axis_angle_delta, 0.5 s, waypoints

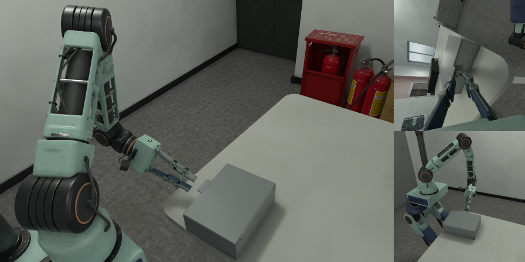R 349 26 74, 24 -88 -41, -56 22 -80, 24. Camera -37 -448 727, 55 57 -61, 66 -74 -10

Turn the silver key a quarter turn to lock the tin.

position: 0.8 -0.4 -1.0; rotation: -0.10 0.92 0.38 37.7
